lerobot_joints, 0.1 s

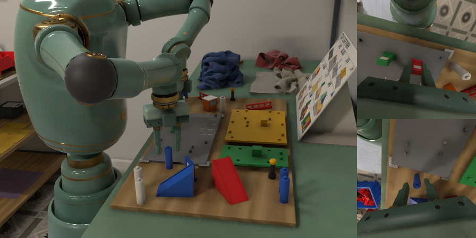R joints 98 60 -106 138 -133 95 -63, 340 -228 874, 0 -1 -100, 92 40 0, 40. L joints 109 19 -119 128 102 -76 126, 326 69 855, 0 0 -100, 7 100 0, 23. Torso joints 279. Base. Camera 523 -1142 1338, -15 91 -38, 99 15 -4
{"right_j1.pos": 98.0, "right_j2.pos": 60.1, "right_j3.pos": -106.2, "right_j4.pos": 138.0, "right_j5.pos": -132.6, "right_j6.pos": 94.9, "right_j7.pos": -62.7, "right_grip.pos": 36, "left_j1.pos": 109.1, "left_j2.pos": 19.3, "left_j3.pos": -119.3, "left_j4.pos": 128.4, "left_j5.pos": 101.6, "left_j6.pos": -75.7, "left_j7.pos": 126.0, "left_grip.pos": 21, "t1.pos": 279.3, "forward.pos": 0.0, "left.pos": 0.0, "turn_left.pos": 0.0}

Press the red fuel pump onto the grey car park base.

{"right_j1.pos": 94.8, "right_j2.pos": 59.4, "right_j3.pos": -107.6, "right_j4.pos": 136.5, "right_j5.pos": -135.7, "right_j6.pos": 92.4, "right_j7.pos": -61.5, "right_grip.pos": 36, "left_j1.pos": 107.6, "left_j2.pos": 19.0, "left_j3.pos": -120.1, "left_j4.pos": 127.7, "left_j5.pos": 99.7, "left_j6.pos": -75.3, "left_j7.pos": 126.2, "left_grip.pos": 0, "t1.pos": 279.3, "forward.pos": 0.0, "left.pos": 0.1, "turn_left.pos": 0.0}
